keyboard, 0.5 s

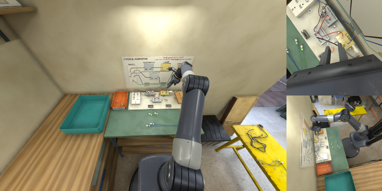R 230 559 682, -40 91 13, 32 0 95, 24. Base. Head 0 45. Camera 728, 0 71 71, 100 0 0

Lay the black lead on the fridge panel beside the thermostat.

> d1 f22 w9 i2 q12 j9 x6
